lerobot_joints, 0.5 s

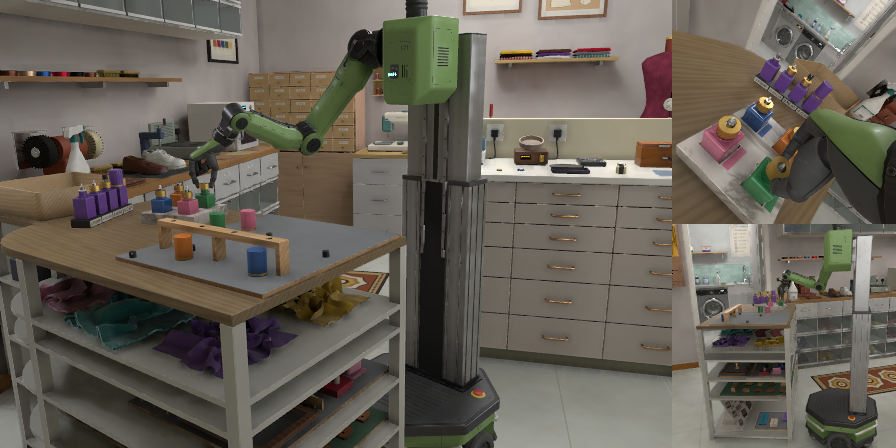R joints 18 29 94 -88 50, 542 -410 981, 1 0 -100, 60 -80 0, 14, tips 15 27 124, 15 66 126, 7 45 63, -10 43 56. Torso joints 825. Base. Camera 1475 1055 1260, -69 -68 -24, -70 72 -2
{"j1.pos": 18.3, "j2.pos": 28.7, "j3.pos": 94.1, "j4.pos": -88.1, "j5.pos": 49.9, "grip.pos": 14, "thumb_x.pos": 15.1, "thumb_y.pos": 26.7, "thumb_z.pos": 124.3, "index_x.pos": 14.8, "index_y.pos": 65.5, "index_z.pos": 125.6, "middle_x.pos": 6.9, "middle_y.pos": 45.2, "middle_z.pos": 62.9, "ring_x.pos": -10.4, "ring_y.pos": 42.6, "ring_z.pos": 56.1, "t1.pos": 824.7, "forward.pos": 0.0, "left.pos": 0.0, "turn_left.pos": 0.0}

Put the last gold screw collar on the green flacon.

{"j1.pos": 18.2, "j2.pos": 28.7, "j3.pos": 94.1, "j4.pos": -88.1, "j5.pos": 50.0, "grip.pos": 19, "thumb_x.pos": 4.2, "thumb_y.pos": 24.5, "thumb_z.pos": 124.0, "index_x.pos": 24.8, "index_y.pos": 68.4, "index_z.pos": 125.2, "middle_x.pos": 6.9, "middle_y.pos": 45.2, "middle_z.pos": 65.9, "ring_x.pos": -10.4, "ring_y.pos": 41.3, "ring_z.pos": 59.4, "t1.pos": 824.6, "forward.pos": 0.0, "left.pos": 0.0, "turn_left.pos": 0.0}
